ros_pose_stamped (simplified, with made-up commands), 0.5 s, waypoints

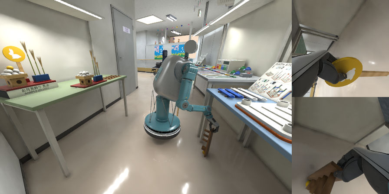R 446 -324 336, -5 2 -100, 57 -82 -5, 6, tips 15 33 124, 22 53 125, 4 55 125. L 338 381 337, -22 43 -88, -87 -49 -2, 4, tips 16 -35 124, 22 -53 126, 4 -55 126. Base. Camera -213 -1165 1036, 1 93 -37, 100 -1 -1
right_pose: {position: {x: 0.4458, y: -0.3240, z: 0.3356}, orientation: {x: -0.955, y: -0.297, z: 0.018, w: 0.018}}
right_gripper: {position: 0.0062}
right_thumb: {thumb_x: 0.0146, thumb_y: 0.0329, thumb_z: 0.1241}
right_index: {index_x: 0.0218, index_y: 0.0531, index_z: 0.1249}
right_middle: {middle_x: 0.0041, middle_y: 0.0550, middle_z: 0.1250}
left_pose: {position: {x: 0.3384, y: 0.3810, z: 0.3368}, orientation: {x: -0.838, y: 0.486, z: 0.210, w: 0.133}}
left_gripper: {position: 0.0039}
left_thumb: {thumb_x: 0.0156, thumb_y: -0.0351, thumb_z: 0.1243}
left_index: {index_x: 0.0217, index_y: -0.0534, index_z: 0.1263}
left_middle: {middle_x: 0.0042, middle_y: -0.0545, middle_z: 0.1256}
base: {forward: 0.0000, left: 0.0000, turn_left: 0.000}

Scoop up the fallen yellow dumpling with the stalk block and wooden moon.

right_pose: {position: {x: 0.4458, y: -0.3239, z: 0.3367}, orientation: {x: -0.955, y: -0.297, z: 0.019, w: 0.018}}
right_gripper: {position: 0.0000}
right_thumb: {thumb_x: 0.0192, thumb_y: 0.0622, thumb_z: 0.1116}
right_index: {index_x: 0.0188, index_y: 0.0301, index_z: 0.1123}
right_middle: {middle_x: 0.0047, middle_y: 0.0451, middle_z: 0.1199}
left_pose: {position: {x: 0.3386, y: 0.3814, z: 0.3372}, orientation: {x: -0.839, y: 0.485, z: 0.210, w: 0.131}}
left_gripper: {position: 0.0000}
left_thumb: {thumb_x: 0.0169, thumb_y: -0.0509, thumb_z: 0.1186}
left_index: {index_x: 0.0205, index_y: -0.0441, index_z: 0.1232}
left_middle: {middle_x: 0.0044, middle_y: -0.0486, middle_z: 0.1226}
base: {forward: -0.0199, left: 0.0258, turn_left: 0.000}
